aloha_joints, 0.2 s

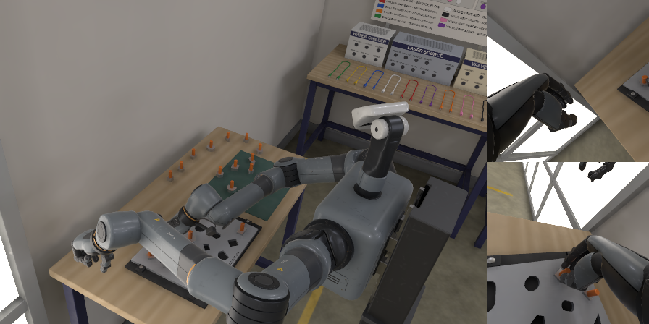R joints 63 9 -68 92 39 -66 38, 488 241 48, 1 1 -100, 59 80 2, 8, tips 17 33 124, 25 59 125, 6 58 124, -13 42 57. L joints 50 119 -57 120 94 -41 26, 522 456 187, 0 0 -100, -100 0 0, 23, tips 17 -27 124, 25 -66 125, 6 -66 124, -13 -40 66. Torso joints 635. Base. Camera -109 901 1043, 41 -71 -58, -82 -56 10
[0.875, 2.076, -0.991, 2.094, 1.646, -0.712, 0.447, 0.23, 0.017, -0.027, 0.124, 0.025, -0.066, 0.125, 0.006, -0.066, 0.124, -0.013, -0.040, 0.066, 1.096, 0.160, -1.189, 1.601, 0.682, -1.149, 0.671, 0.09, 0.017, 0.033, 0.124, 0.025, 0.059, 0.125, 0.006, 0.058, 0.124, -0.013, 0.042, 0.057, 0.635, 0.000, 0.000, 0.000]

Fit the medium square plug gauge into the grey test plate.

[0.875, 2.076, -0.992, 2.095, 1.646, -0.712, 0.447, 0.23, 0.017, -0.027, 0.124, 0.025, -0.066, 0.125, 0.006, -0.066, 0.124, -0.013, -0.041, 0.066, 1.110, 0.162, -1.172, 1.613, 0.697, -1.170, 0.669, 0.19, 0.017, 0.027, 0.124, 0.026, 0.066, 0.125, 0.006, 0.065, 0.124, -0.013, 0.041, 0.060, 0.635, 0.000, 0.000, 0.000]
